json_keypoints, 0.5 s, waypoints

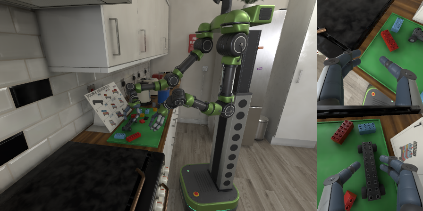R 679 73 980, 30 57 -76, 93 -34 12, 44, tips 0 -31 146, 12 30 146, -12 30 146. L 529 281 1023, 58 22 -78, 24 -97 -9, 42, tips 0 31 145, 12 -29 147, -12 -29 147. Base. Camera 558 1092 1460, -8 -93 -35, -100 9 0
{"right": {"points": [643.2, 5.0, 1072.0, 649.2, 84.3, 976.6, 709.4, 62.6, 984.1], "thumb": [0.0, -31.3, 145.6], "index": [11.5, 30.2, 146.3], "middle": [-11.5, 30.2, 146.3]}, "left": {"points": [458.7, 255.4, 1117.4, 536.0, 251.1, 1020.6, 521.0, 311.4, 1026.1], "thumb": [0.0, 30.6, 145.4], "index": [11.5, -28.9, 146.6], "middle": [-11.5, -28.9, 146.6]}, "base": [0.0, 0.0, 0.000]}

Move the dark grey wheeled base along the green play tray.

{"right": {"points": [641.6, 0.1, 1045.0, 648.4, 79.4, 949.6, 708.7, 57.7, 957.8], "thumb": [0.0, -31.5, 145.6], "index": [11.5, 30.5, 146.3], "middle": [-11.5, 30.5, 146.3]}, "left": {"points": [458.7, 255.2, 1117.4, 536.0, 250.8, 1020.5, 521.0, 311.7, 1026.1], "thumb": [0.0, 30.9, 145.5], "index": [11.5, -29.3, 146.7], "middle": [-11.5, -29.3, 146.7]}, "base": [0.0, -0.1, 0.000]}
